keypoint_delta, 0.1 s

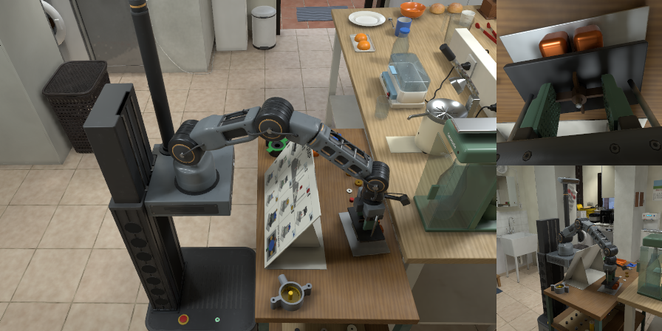R 340 1007 800, 1 100 0, 10 -1 -99, 49. Base. Camera 1964, -3 69 73, 100 4 0

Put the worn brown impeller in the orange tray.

R500487500501500490499500510
